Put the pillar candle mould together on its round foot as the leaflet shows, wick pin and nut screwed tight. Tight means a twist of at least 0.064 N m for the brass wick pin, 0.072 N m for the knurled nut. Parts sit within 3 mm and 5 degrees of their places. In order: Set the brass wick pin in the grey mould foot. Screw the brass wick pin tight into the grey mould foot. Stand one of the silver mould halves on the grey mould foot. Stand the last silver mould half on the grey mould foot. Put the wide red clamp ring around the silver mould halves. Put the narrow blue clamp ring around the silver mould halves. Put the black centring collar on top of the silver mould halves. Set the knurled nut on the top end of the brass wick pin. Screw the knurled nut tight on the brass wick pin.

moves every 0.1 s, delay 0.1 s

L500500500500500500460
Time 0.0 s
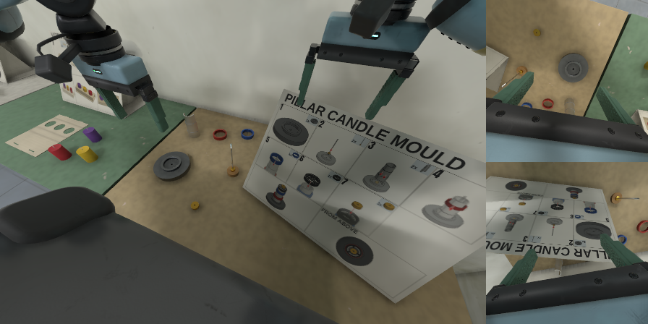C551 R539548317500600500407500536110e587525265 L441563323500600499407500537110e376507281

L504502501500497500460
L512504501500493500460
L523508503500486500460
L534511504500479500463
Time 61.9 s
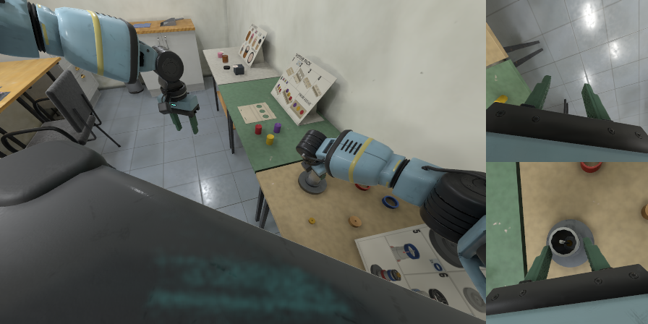C551 R572639349543588520541500409055e590567277 L446601363500600500404500527055e398513312

R491479496500499499519
R493470499
R502470504500497499500
R524479517500494499500
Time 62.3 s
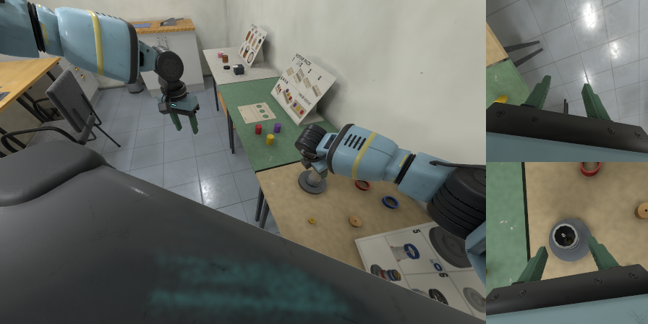C551 R570631348544588521542500409074e591563278 L446601363500600500404500527055e398513312

R546491527500492499500
R560497525501491498500
R564499517502491498500
R564504506502490498500e528498483
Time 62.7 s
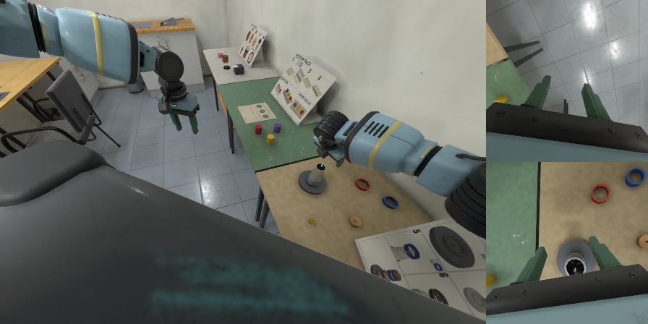C551 R586625357543587526552500414074e596560276 L446601363500600500404500527055e398513312

R563511497502490498500
R557523489502490498500
R548536483502490498500
R540542480502490498500
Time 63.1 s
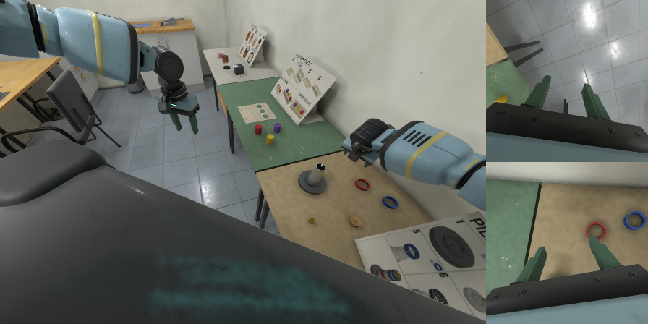C551 R613630358541585534564500423074e608561268 L446601363500600500404500527055e398513312

R534541479501491498500
R525532483501494499500
R516522489501496499500
R508511495
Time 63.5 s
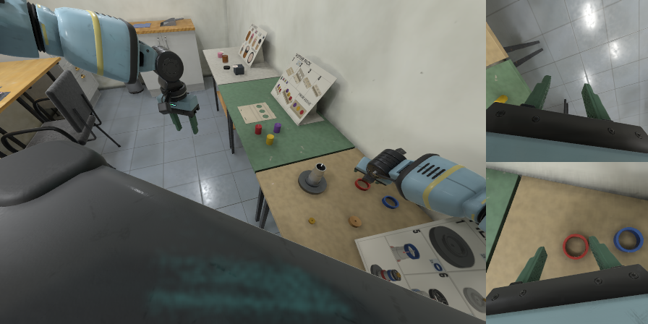C551 R628647350538583540573500431074e616569258 L446601363500600500404500527055e398513312

hold
hold
hold
R500505500
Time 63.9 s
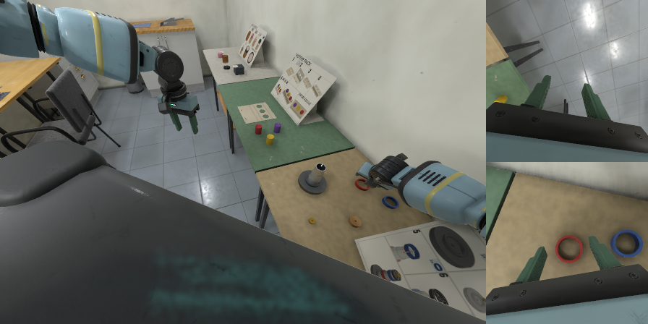C551 R630650349538583542574500433074e617570257 L446601363500600500404500527055e398513312

R500511501
R500516501
R500517501
R500514501
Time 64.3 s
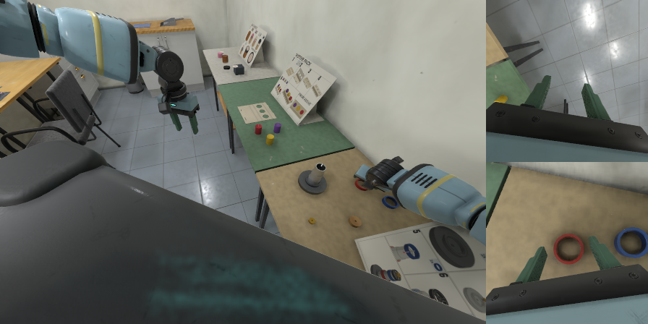C551 R630655349538583542574500433074e615573258 L446601363500600500404500527055e398513312

R500511501500500500474
R500506501
R500503500
hold
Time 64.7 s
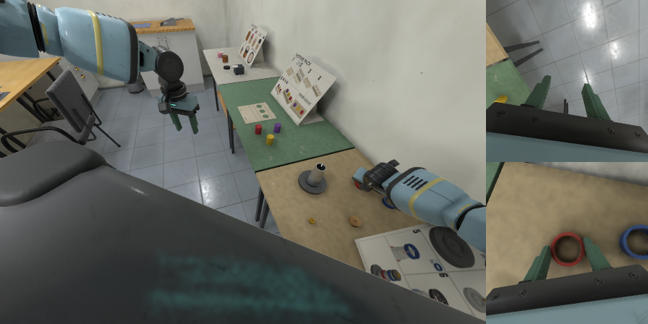C551 R630659349538583542574500433056e613576259 L446601363500600500404500527055e398513312

R500502499
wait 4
R500491500
R498479501e508484498
R492463508e507476502
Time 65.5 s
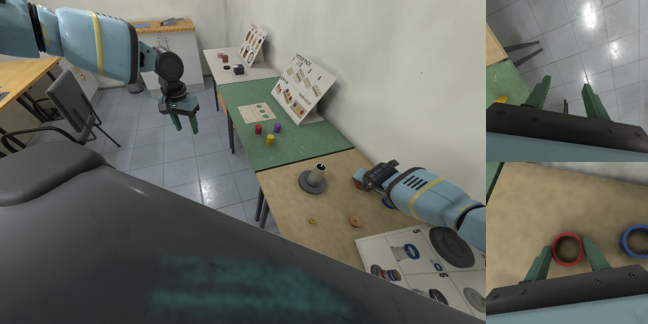C551 R630658349538583541574500433056e613575259 L446601362500600500404500527055e398513312

R484454514e503474506
R478449518
R476447520
R474447520
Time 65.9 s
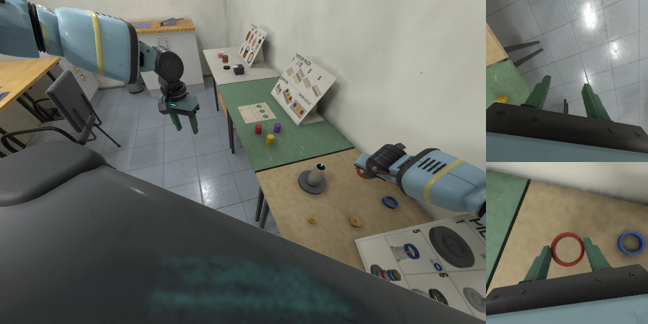C551 R624639354538583542574500433056e615565261 L446601363500600500404500527055e398513312

R471451518
R460464515
R448478510e482486516
R441492501
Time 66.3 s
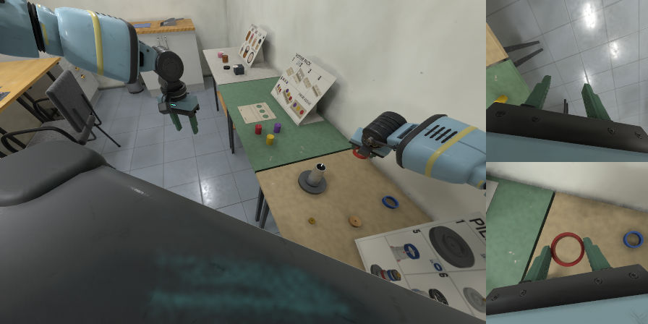C551 R610619361538583542574500433056e610556267 L446601363500600500404500527055e398513312

R442501491
R447509481
R454511476
R466510479
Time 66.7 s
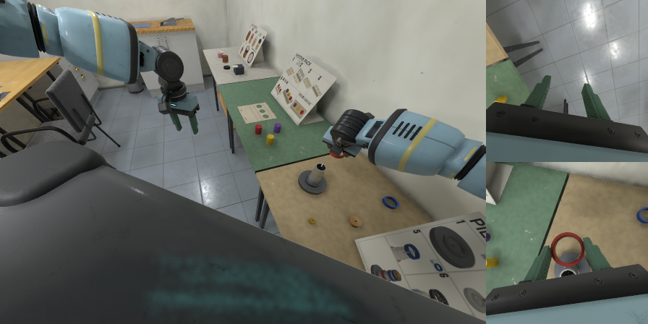C551 R585618357538582542574500433056e604554271 L446601362500600500404500527055e398513312

R478507486
R489504493
hold
hold
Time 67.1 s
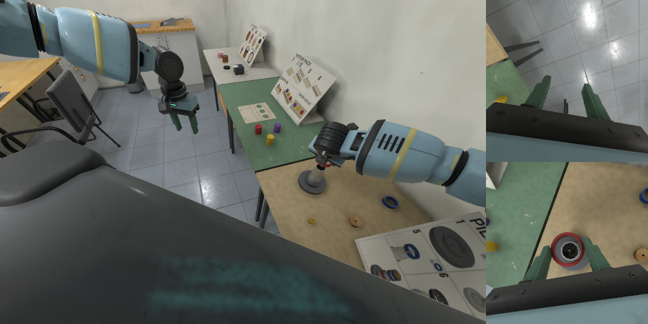C551 R575621351538582542574500433056e603555272 L446601363500600500404500527055e398513312

hold
R500506499
R500513499
R501517500
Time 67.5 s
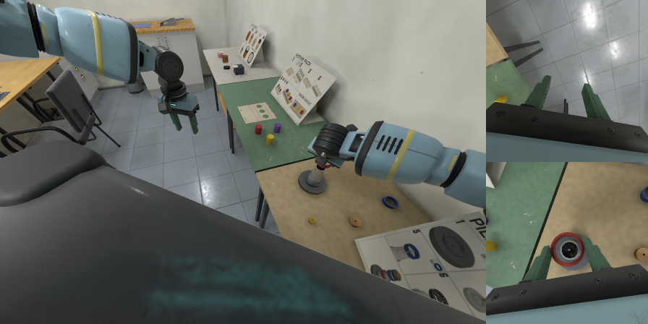C551 R575623350538583541574499433056e603556272 L446601363500600500404500527055e398513312

R500516500e498506501
R500514500e498504501
R500510500e498504500
R500509500
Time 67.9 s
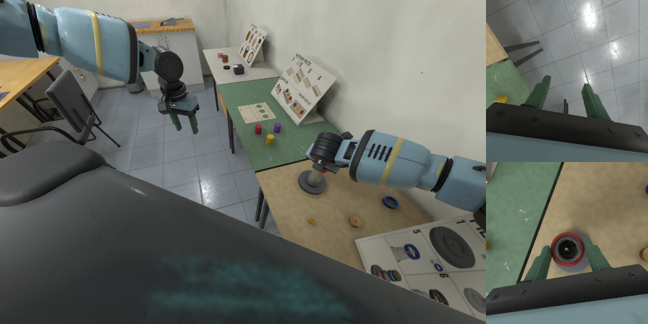C551 R575630350538583542574499433056e602559272 L446601362500600500404500527055e398513312

R500512500
R500517499
R500518500
R500518500
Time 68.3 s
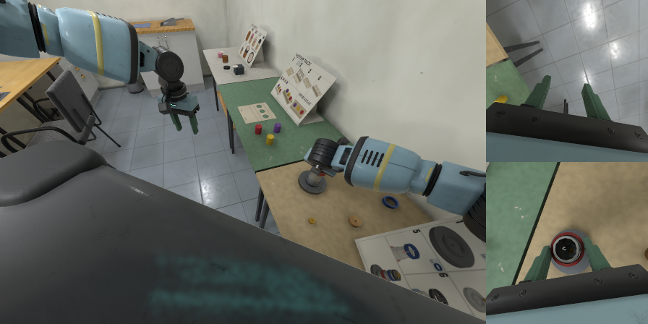C551 R575636350538583541574500433056e601562273 L446601363500600500404500527055e398513312

R500519500
R500519500
R500518500
R500515500
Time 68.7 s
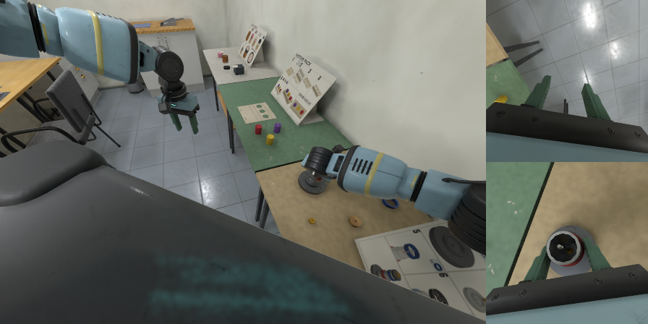C551 R575644351538583541574499433056e599567273 L446601363500600500404500527055e398513312

R499513499
R500507500
hold
hold
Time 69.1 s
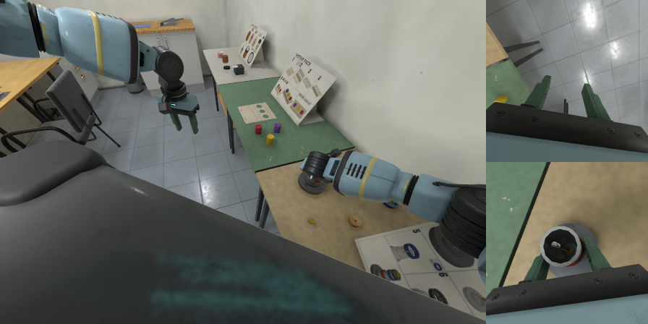C551 R575647351538582542574500433056e598570273 L446601363500600500404500527055e398513312

hold
R500503499500500501515
R500502499
hold
hold
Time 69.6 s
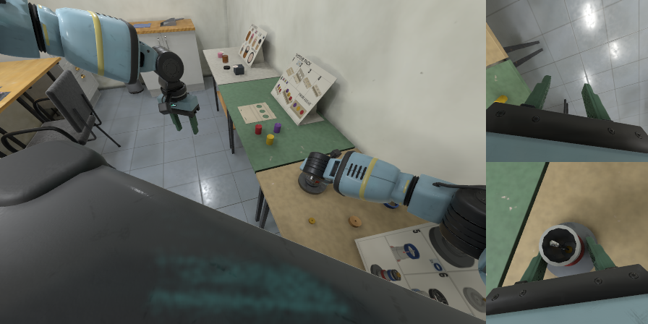C551 R575648350538583542574500433071e598571273 L446601363500600500404500527055e398513312

hold
hold
hold
R496492496
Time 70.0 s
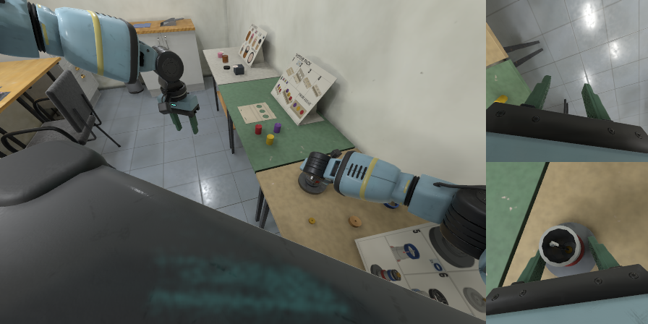C551 R575648350538583542574500433071e598570273 L446601363500600500404500527055e398513312

R492482492
R488473488e507481500
R485469485
R485466484
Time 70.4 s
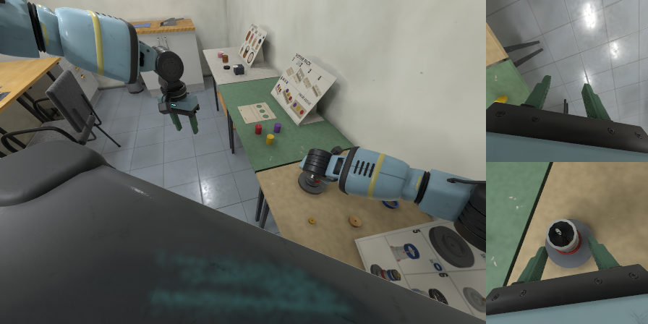C551 R571639346538582542574500433071e600566272 L446601363500600500404500527055e398513312

R489465485500501500500
R508465492500505499500
R529468500501510498500
R547478503502514498500
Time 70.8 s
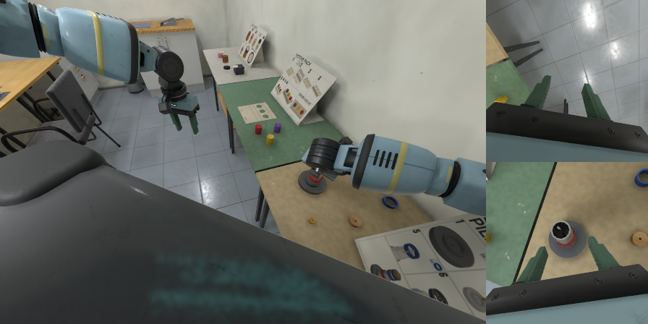C551 R571624342541582541571500429071e604558271 L446601363500600500404500527055e398513312

R557490501502516497500e516492488
R559505495502516497500e515500487
R556518489502515497500e515509486
R555526486501514497500e514513486
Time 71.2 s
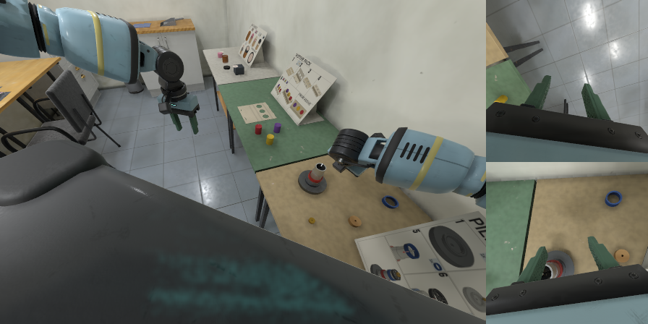C551 R595622341552579533553500415071e611555266 L446601363500600500404500527055e398513312

R555528485501514497500e511514488
R554527485501514496500
R554527485501514496500
R553527485501515497500
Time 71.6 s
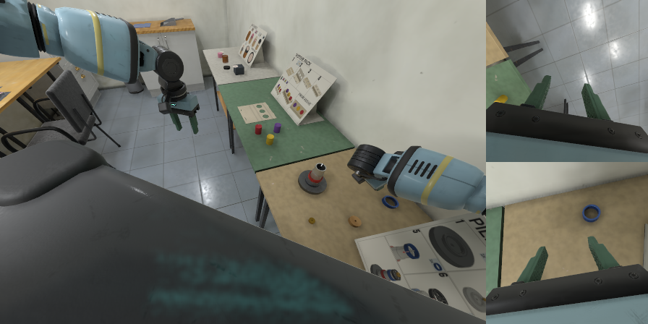C551 R618634335562576521533500406071e616561261 L446601363500600500404500527055e398513312

R553527485501515497500
R550525486501513496500
R545523487501511497500
R534517490501509498500
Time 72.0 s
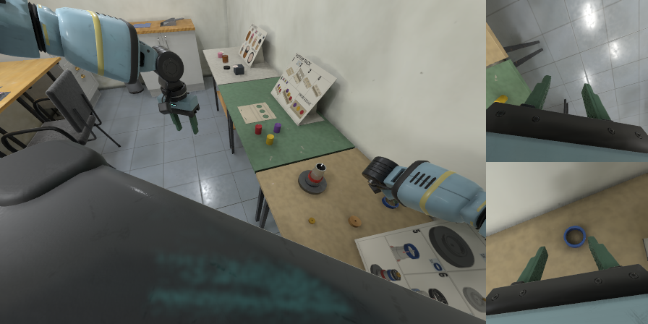C551 R641646329568572509513500401071e617569258 L446601363500600500404500527055e398513312

R522511494500506498500
R509505498500503499500
hold
hold
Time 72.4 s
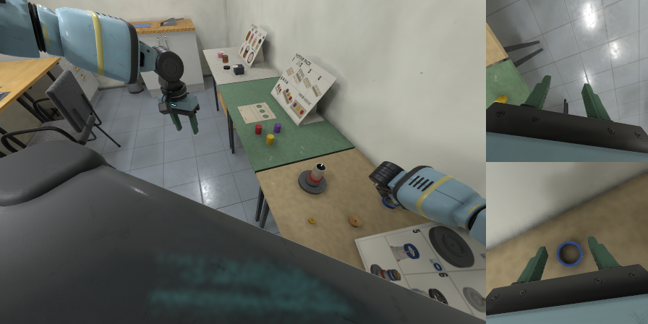C551 R649650327570571503505500400071e615573258 L446601363500600500404500527055e398513312

R500500500
R500501500
R500505500
R500511500
R500516501
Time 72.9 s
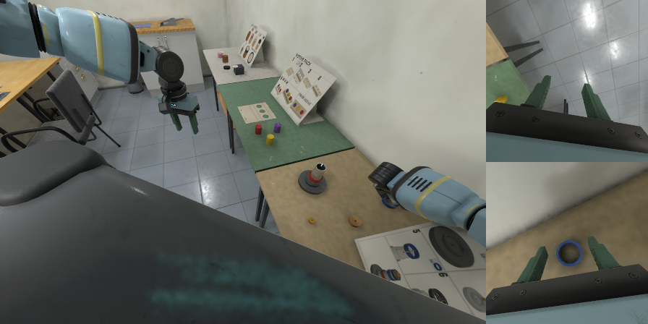C551 R649651327570571503505500400071e614574258 L446601363500600500404500527055e398513312

R500517501
R500514501
R499511500500500500473
R500506500
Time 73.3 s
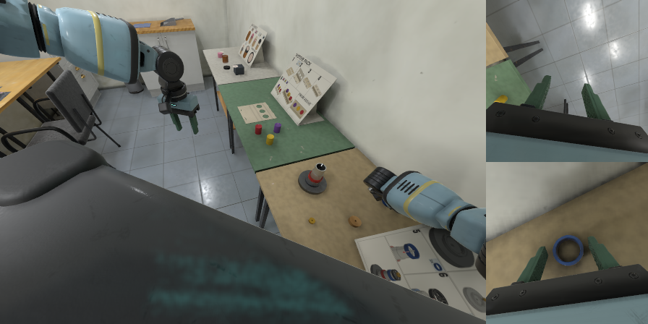C551 R649658328570571503505500400071e611578260 L446601363500600500404500527055e398513312

R500503500
hold
hold
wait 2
R499491500
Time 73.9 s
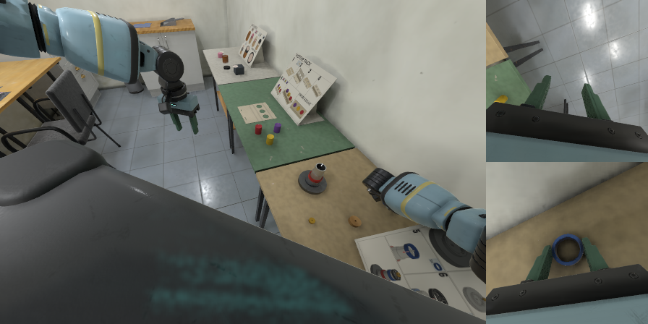C551 R650659328570571503505500400052e610579260 L446601363500600500404500527055e398513312

R497479501500499500500e512483497
R489465505500496500500e516473496
R479457508500494500500
R473450510500492500500
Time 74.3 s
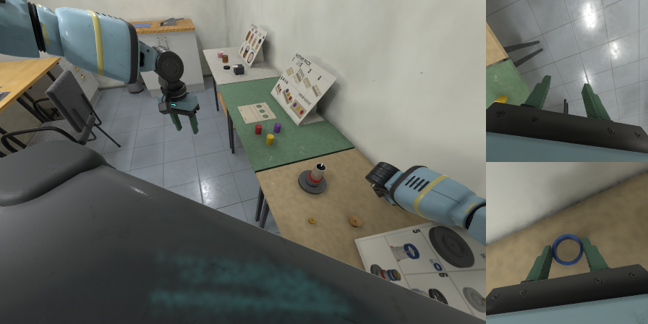C551 R646648329570571506509500400052e614573259 L446601363500600500404500527055e398513312

R470449511500491500500
R467450512499491500500
R463453513499491500500
R455462516500490500500e495478509
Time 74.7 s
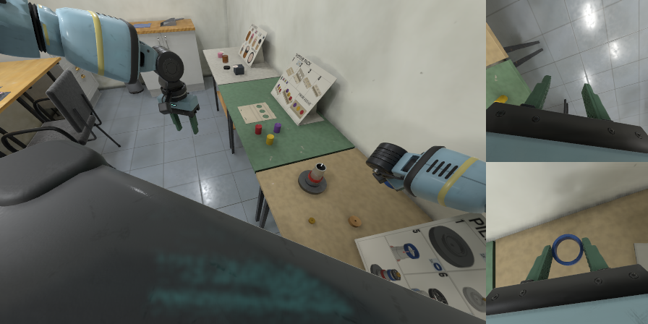C551 R632627333569571516522500403052e619560257 L446601363500600500404500527055e398513312

R448473518500489500500e488484515
R444485519500490500500e482493520
R442494520500491500500e477499523
R441503520500490500500e473504525
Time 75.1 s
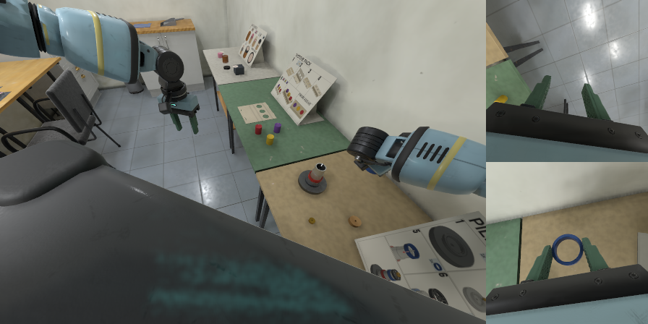C551 R609616340565571526537500407052e615553263 L446601363500600500404500527055e398513312

R442506519500490500500e470505524
R444509518500491500500
R449510516500492500500
R461510512500494501500
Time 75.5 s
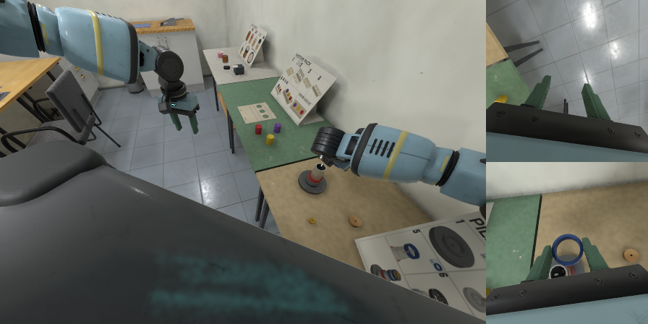C551 R584619348561571535549500413052e601555273 L446601363500600500404500527055e398513312

R475506508500495501500
R488503504
hold
hold
